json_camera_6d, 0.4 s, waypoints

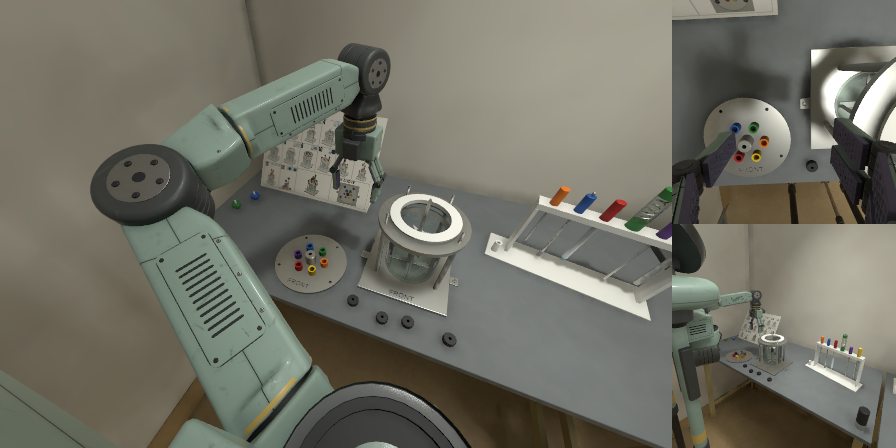R 46 -84 592, 0 71 70, 91 29 -30, 86. Base. Head 22 45. Camera 1351, 0 -71 -70
{"arm": {"position": [0.046, -0.084, 0.592], "rotation": [0.416, -0.638, 0.648, 0.909, 0.288, -0.300], "gripper": 0.086}, "base": [0.000, 0.000, 0.000], "head": [0.378, 0.778]}

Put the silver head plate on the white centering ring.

{"arm": {"position": [-0.064, 0.018, 0.621], "rotation": [0.380, -0.651, 0.656, 0.925, 0.267, -0.271], "gripper": 0.120}, "base": [0.000, 0.000, 0.000], "head": [0.378, 0.778]}
